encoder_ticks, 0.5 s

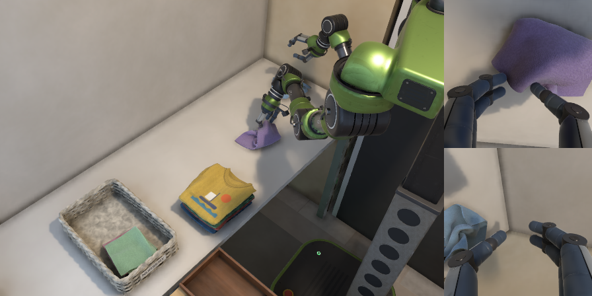R joints 25 9 121 7 -112 -17, 586 -398 1081, 86 -6 -51, 51 -4 86, 33, tips 0 -26 146, 12 24 147, -12 24 147. L joints -46 37 49 -35 -104 -50, 540 -152 872, 17 -5 -98, 11 99 -4, 35, tips 0 27 146, 12 -25 146, -12 -26 147. Torso joints 687. Base. Camera -140 978 2050, 44 -54 -72, -77 -64 1
2336,2155,3419,2131,779,1852,33,0,-26,146,12,24,147,-12,24,147,1522,2470,2610,1648,864,1484,35,0,27,146,12,-25,146,-12,-26,147,687,0,0,2048

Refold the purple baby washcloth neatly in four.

2335,2155,3420,2131,779,1852,33,0,-26,146,12,24,147,-12,25,147,1525,2426,2732,1641,828,1469,37,0,28,146,12,-26,147,-12,-27,147,687,0,0,2048
